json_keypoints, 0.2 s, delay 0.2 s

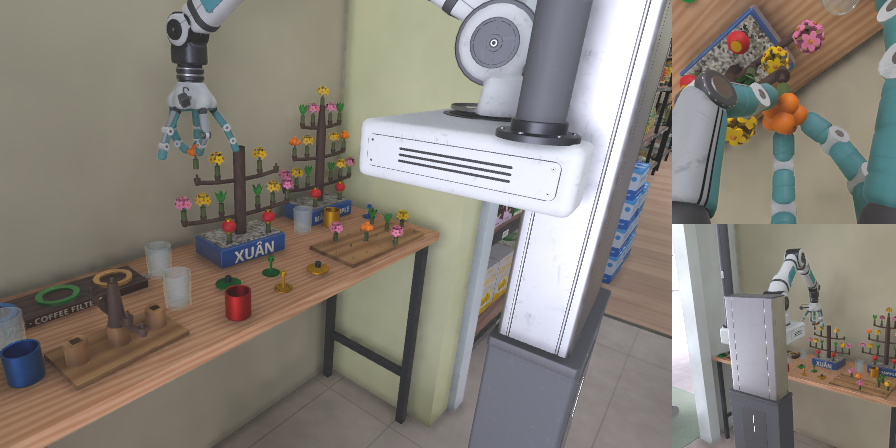R 696 109 293, 0 0 -100, 99 -14 0, 27, tips 0 -21 145, 89 -29 145, 13 17 145, -13 17 145, -89 -29 145. Base. Camera -183 727 500, 56 -75 -34, -79 -61 5
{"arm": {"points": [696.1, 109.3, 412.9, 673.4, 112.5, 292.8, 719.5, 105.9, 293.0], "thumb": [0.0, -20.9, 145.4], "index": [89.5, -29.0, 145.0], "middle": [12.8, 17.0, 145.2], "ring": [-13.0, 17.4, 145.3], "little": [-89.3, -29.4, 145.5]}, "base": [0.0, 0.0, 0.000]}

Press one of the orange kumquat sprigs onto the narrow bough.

{"arm": {"points": [694.9, 108.4, 403.4, 679.7, 110.7, 283.4, 710.7, 106.2, 283.5], "thumb": [0.0, 7.0, 126.7], "index": [89.3, -28.9, 145.1], "middle": [-3.5, -5.0, 127.7], "ring": [3.2, -4.8, 127.7], "little": [-89.2, -29.4, 145.6]}, "base": [-0.1, 0.2, 0.000]}
